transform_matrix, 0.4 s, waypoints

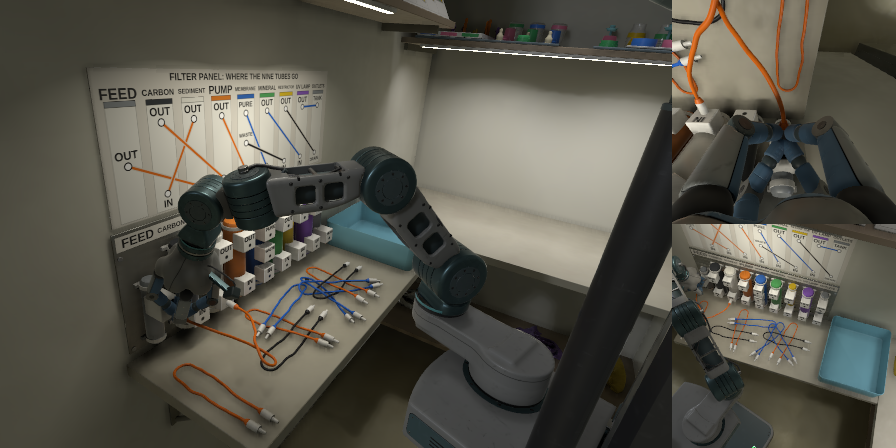R 533 427 997, 34 11 -93, 41 88 25, 6, tips 0 -16 155, 14 0 155, 0 9 152, -9 0 152. Base. Camera -102 664 1472, 64 -65 -40, -68 -72 8
matrix: -0.847 0.410 0.339 0.533 0.468 0.877 0.107 0.427 -0.254 0.250 -0.935 0.997; gripper: 0.006; thumb: 0.000 -0.016 0.155; index: 0.014 0.000 0.155; middle: 0.000 0.009 0.152; ring: -0.009 0.000 0.152
base: 0.000 0.000 0.000

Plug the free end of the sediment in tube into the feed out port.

matrix: -0.845 0.411 0.341 0.537 0.469 0.876 0.109 0.428 -0.255 0.252 -0.934 0.998; gripper: 0.000; thumb: 0.000 0.004 0.143; index: -0.017 0.000 0.132; middle: 0.000 -0.016 0.133; ring: 0.016 0.000 0.133
